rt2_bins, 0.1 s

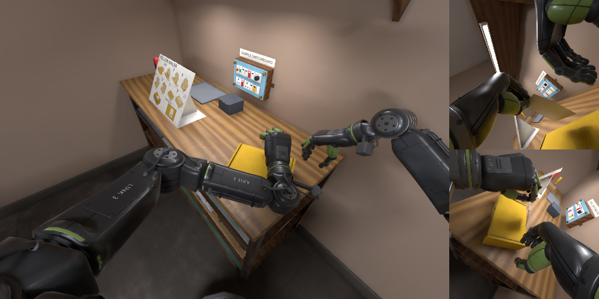R 550 -195 161, 1 1 -100, 54 84 2, 35, tips 15 21 124, 21 72 125, 4 72 125, -12 73 121, -28 74 109. L 575 -51 204, 84 27 -47, -51 11 -85, 0, tips 15 -42 124, 21 -52 125, 4 -51 124, -12 -47 122, -27 -49 110. Base. Head 12 43. Camera 105 14 586, 71 15 -69, 20 -98 0

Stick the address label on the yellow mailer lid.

0 128 128 128 128 128 128 162 128 128 128 128 128 128 128 128 128 128 128 128 128 128 128 128 128 124 125 129 133 254 128 128 128 128 128 128 128 128 128 128 128 128 128 128 128 128 128 128 128 128
